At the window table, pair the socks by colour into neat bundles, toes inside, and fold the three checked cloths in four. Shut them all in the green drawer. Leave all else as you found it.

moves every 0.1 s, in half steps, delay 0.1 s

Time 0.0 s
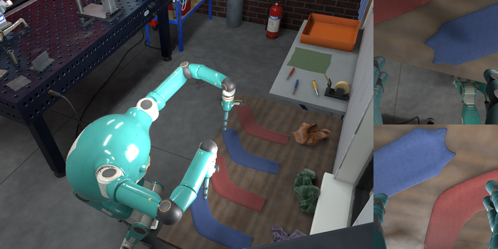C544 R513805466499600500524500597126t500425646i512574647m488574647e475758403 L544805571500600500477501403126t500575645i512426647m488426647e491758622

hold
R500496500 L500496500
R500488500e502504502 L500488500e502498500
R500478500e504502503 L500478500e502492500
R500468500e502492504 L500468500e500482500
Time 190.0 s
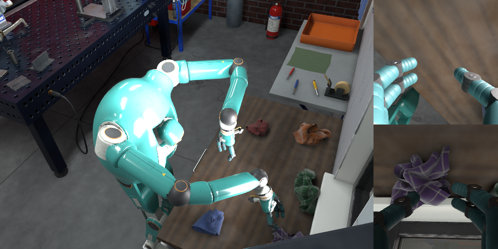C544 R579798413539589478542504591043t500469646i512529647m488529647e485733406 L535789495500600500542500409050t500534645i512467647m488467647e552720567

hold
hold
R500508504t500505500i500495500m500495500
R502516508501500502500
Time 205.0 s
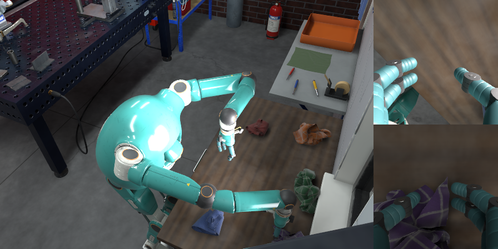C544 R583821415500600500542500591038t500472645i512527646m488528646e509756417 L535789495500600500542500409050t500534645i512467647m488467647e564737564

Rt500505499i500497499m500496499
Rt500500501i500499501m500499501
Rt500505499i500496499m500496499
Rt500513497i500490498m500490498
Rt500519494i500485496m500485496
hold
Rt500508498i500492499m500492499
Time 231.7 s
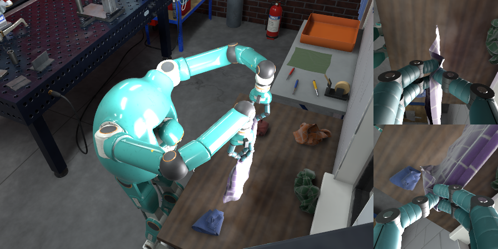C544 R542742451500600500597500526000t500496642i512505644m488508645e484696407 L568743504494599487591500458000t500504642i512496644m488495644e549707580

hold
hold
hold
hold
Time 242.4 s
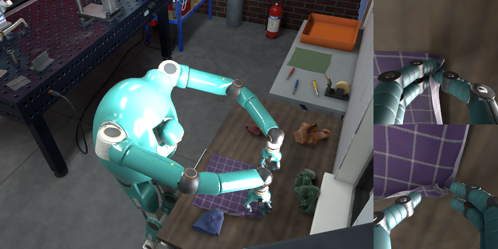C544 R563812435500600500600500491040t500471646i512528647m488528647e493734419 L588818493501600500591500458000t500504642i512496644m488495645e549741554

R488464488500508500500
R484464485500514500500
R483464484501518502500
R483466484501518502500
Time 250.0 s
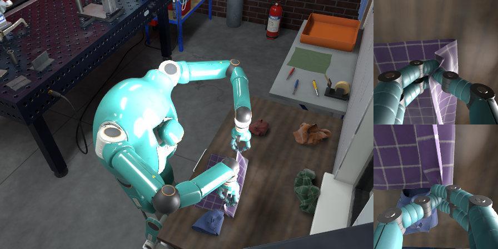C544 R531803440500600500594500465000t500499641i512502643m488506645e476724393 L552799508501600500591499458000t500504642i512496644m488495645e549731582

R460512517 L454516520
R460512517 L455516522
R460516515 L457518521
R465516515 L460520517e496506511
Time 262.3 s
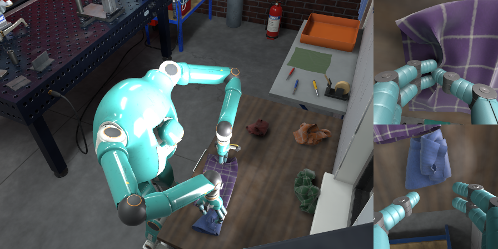C544 R513792417500600500587500450044t500469646i512530647m488530647e452714379 L533821510500600500469500405000t500503640i512493643m488493644e548740579

Li500512495m500512495
Lt500488494
Lm500513494
Lt500487493
Li500512494
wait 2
L500496500
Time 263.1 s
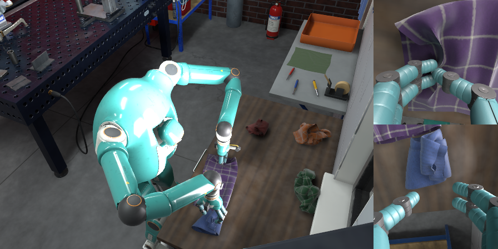C544 R513792418500600500587500450044t500469646i512530647m488530647e452714379 L533821509500600500469500405000t500503641i512494644m488493644e548740579

L500490500
L501486497
L500482496
L498480496m500513494
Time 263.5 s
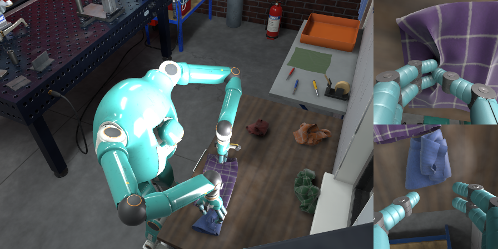C544 R513792418500600500587500450044t500469646i512530647m488530647e452714379 L533819509500600500469500405000t500503641i512494644m488493644e548739579

L498480496
L497478490
L495476485
L494476483
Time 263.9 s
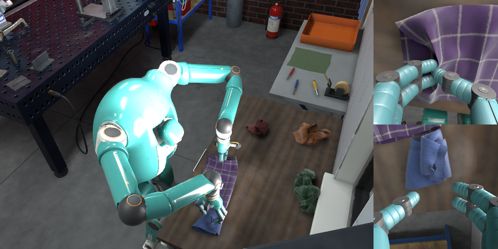C544 R513792418500600500587500450044t500469646i512530647m488530647e452714379 L533814507500600500470500405000t500503641i512494644m488494644e549737578

L494476483
L494474483
L494476483
L496482487
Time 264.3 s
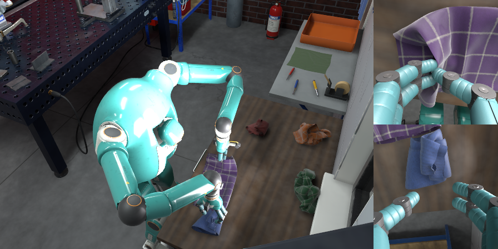C544 R513792418500600500587500450044t500469646i512530647m488530647e452714379 L531808503500600500470500405000t500503641i512494644m488494644e550735575

L497486490
L499492494
hold
hold
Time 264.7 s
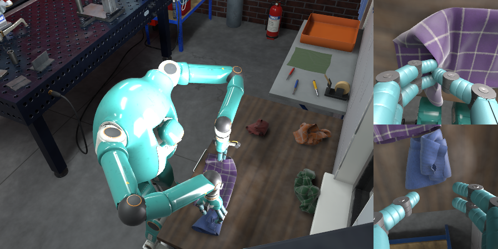C544 R513792418500600500587500450044t500469646i512530647m488530647e452714379 L531806501500600500469500405000t500503641i512494644m488494644e550734572

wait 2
L502506504
L502512508
L504520513
L505524515
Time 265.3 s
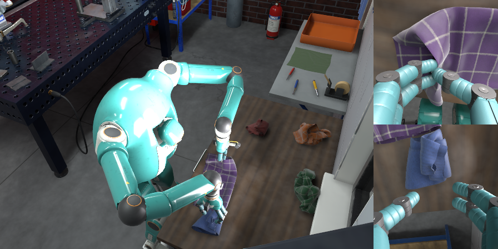C544 R513792417500600500587500450044t500469646i512530647m488530647e452714379 L531808503500600500470500405000t500503641i512494644m488494644e550735573

L506526517
L504526518
L503526516
L504524513e498504510
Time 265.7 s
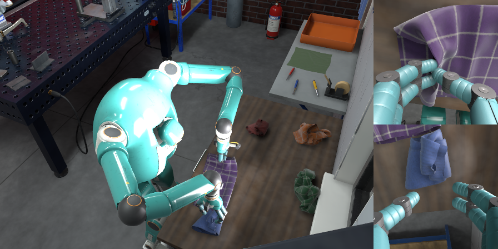C544 R513792418500600500587500450044t500469646i512530647m488530647e452714379 L532813506500600500469500405000t500503641i512494644m488494644e549737577

L503522510
L501518506
L501516506
L502514504
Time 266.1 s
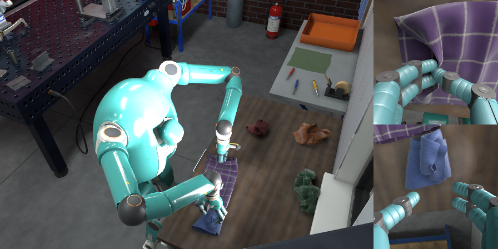C544 R513792417500600500587500450044t500469646i512530647m488530647e452714379 L533818508500600500469500405000t500503641i512494644m488494644e549738578

L502512504
L499510503
hold
L500502500
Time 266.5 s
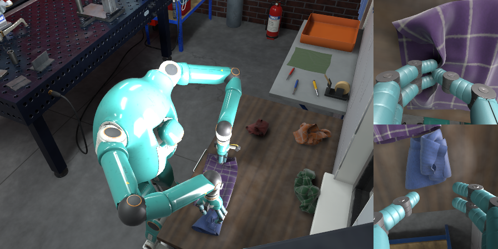C544 R513792417500600500587500450044t500469646i512530647m488530647e452714379 L533820509500600500469500405000t500503641i512494644m488494644e548740579

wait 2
L501500502t500488494i500511495m500512495
Lt500490495i500509496m500510496
L502500504t500495498i500506498m500506498
L502500504t500505502i500498501m500498500
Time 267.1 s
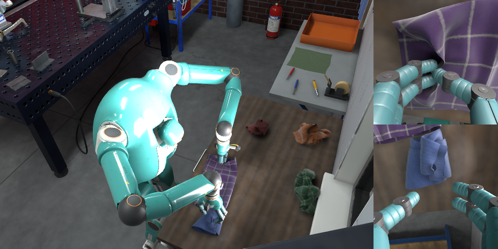C544 R513792417500600500587500450044t500469646i512530647m488530647e452714379 L533820509500600500469500405000t500504641i512494644m488494645e548740579

L502500504t500511504i500492502m500492502
L502500504t500513504i500491502m500491502
L500500504t500512503i500490502m500490502
L500498504t500506501i500495501m500495501
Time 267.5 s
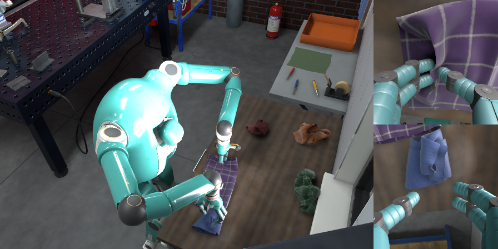C544 R513792418500600500587500450044t500469646i512530647m488530647e452714379 L533820510500600500469500405007t500512645i512488646m488488646e548740580

L502498504t500505500i500495500m500495500
L502500504i500496500m500496500
Lt500504500i500495500m500495500
L501500502t500503500
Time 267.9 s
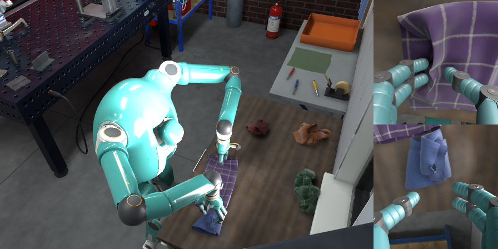C544 R513792418500600500587500450044t500469646i512530647m488530647e452714379 L533820511500600500469500405021t500520645i512482647m488482647e548739581

L502500504t500505500i500496500m500495500
L502500504i500497500
L500500504t500505500i500495500m500495500
L500500504
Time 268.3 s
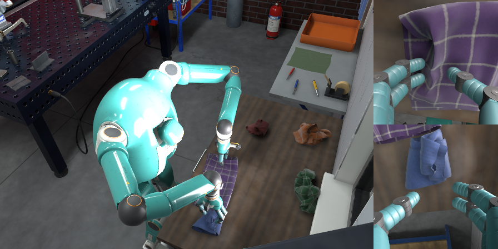C544 R513792418500600500587500450044t500469646i512530647m488530647e452714379 L534820512500600500469500405031t500525645i512477647m488477647e548739581

L502500504t500504500i500495500m500495500
L502500504t500503500
L502500504t500504500i500495500m500495500
Li500497500m500497500
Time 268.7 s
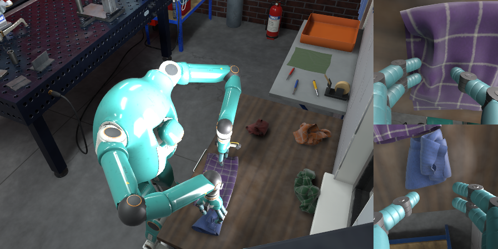C544 R513792417500600500587500450044t500469646i512530647m488530647e452714379 L534820513500600500469500405040t500529646i512472647m488472647e547739582

L501500502
Lt500501500
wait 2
L500502500
L500504500
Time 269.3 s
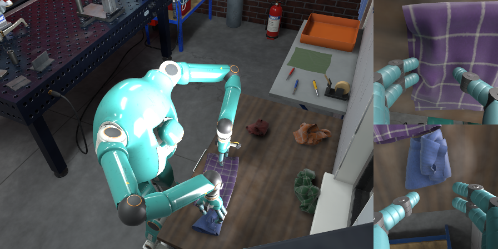C544 R513792417500600500587500450044t500469646i512530647m488530647e452714379 L534820513500600500469500405045t500532646i512469647m488469647e547739583

L500504500
hold
Li500499500m500499500
hold
Lt500499500i500501500m500501500
L499504498t500495499i500504500m500504500
Lt500489497i500509498m500508498
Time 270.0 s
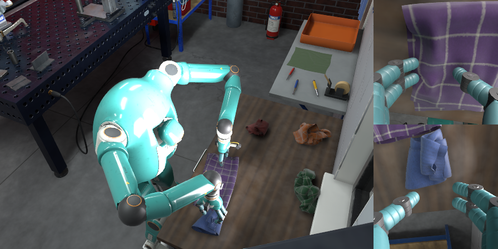C544 R513792418500600500587500450044t500469646i512530647m488530647e452714379 L534820513500600500469500405045t500531646i512470646m488470646e547739583

L498502496t500481495i500515497m500515497
L498502496t500477492i500519495m500519495
Lt500483494i500515496m500515496
L499500498t500509505i500494503m500494503
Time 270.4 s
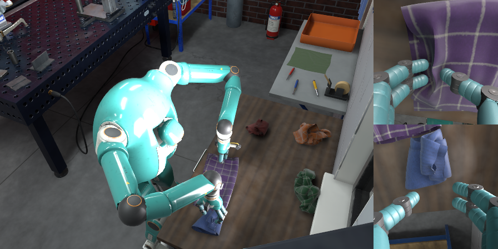C544 R513792417500600500587500450044t500469646i512530647m488530647e452714379 L534821512500600500469500405008t500510639i512486643m488486643e547739582

L498500496t500516507i500489504m500490504
Lt500513506i500491504m500492504
L501502497m500497502
L499502498t500499501i500501501m500501501
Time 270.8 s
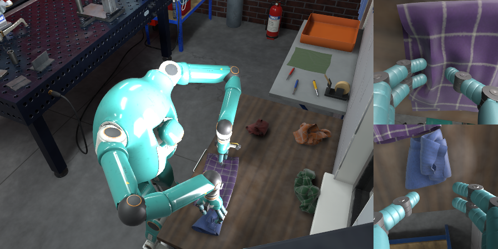C544 R513792417500600500587500450044t500469646i512530647m488530647e452714379 L534821512500600500469500405024t500521645i512480646m488481646e547739582

L498502496t500494498i500504499m500504499
Lt500485494i500511496m500511496
L498504496t500477490i500518494m500517494
Li500515494m500515494
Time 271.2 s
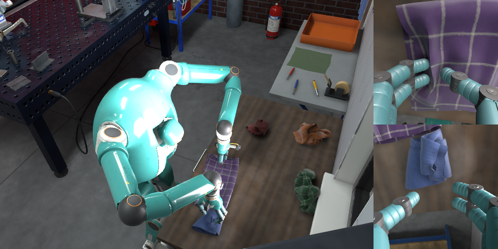C544 R513792418500600500587500450044t500469646i512530647m488530647e452714379 L533821511500600500469500405008t500511642i512486644m488487644e548740581

L501500497t500488495i500511496m500511496
L501500497t500510506i500493504m500494504
L498500496t500502503i500500502m500500502
L498500496t500493498i500508498m500508498
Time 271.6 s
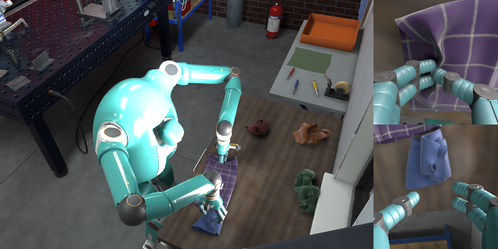C544 R513792418500600500587500450044t500469646i512530647m488530647e452714379 L533821511500600500469500405000t500506641i512491644m488491644e548740580

Lt500484491i500514494m500514494
L499502498t500485492i500513495
L500500496i500513495m500512495
hold
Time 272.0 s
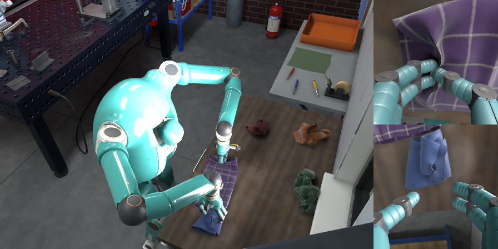C544 R513792418500600500587500450044t500469646i512530647m488530647e452714379 L533821510500600500469500405000t500504641i512493644m488493644e548740580

L499500498t500485492m500512495
Li500513494m500513494
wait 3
L499498498
L499492498
L501484497
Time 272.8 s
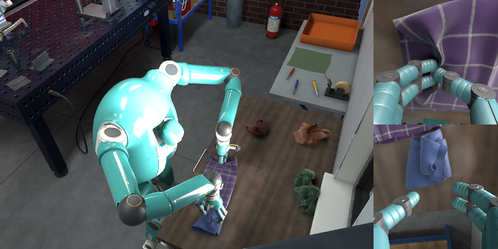C544 R513792418500600500587500450044t500469646i512530647m488530647e452714379 L533821510500600500469500405000t500504642i512494644m488494644e548740579

L500480496
L500480496
L499480494
L497478490
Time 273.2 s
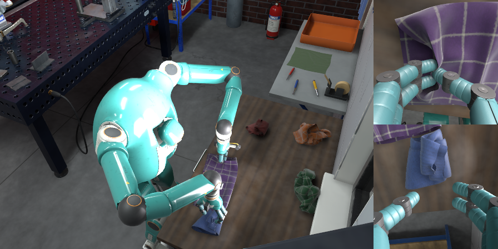C544 R513792418500600500587500450044t500469646i512530647m488530647e452714379 L533817509500600500469500405000t500504642i512494644m488494644e548738579

L496476487
L494476483t500485491
L493474481
L494474483
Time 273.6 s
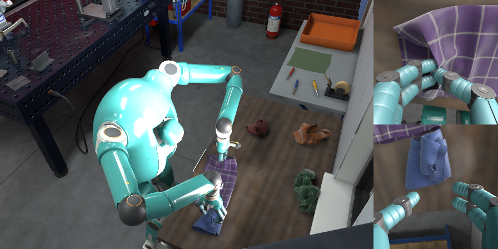C544 R513792418500600500587500450044t500469646i512530647m488530647e452714379 L532812506500600500469500405000t500504642i512494644m488494644e549736576

L494476483
L496480487
L497486490
L497494495
